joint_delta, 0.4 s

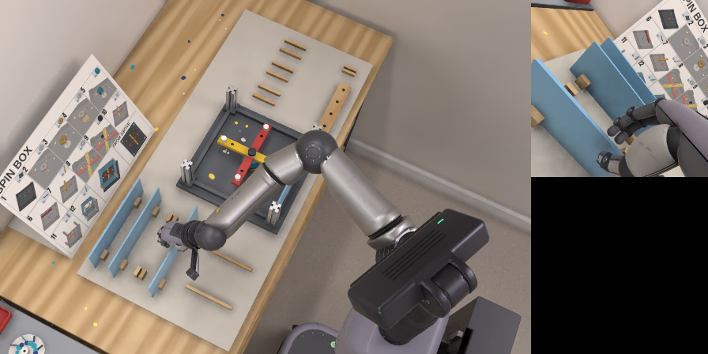R joints 106 27 51 99 -124 -50 92, 559 -44 101, 0 0 -100, 100 -1 0, 19, tips 13 25 104, 19 55 105, 5 56 105, -9 34 55. Torso joints 801. Base. Camera 229 346 1608, 13 -40 -91, -90 -43 6

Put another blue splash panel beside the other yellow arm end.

R481494493492477508518504t500497501i500501501m500500501r500500500 B500500500
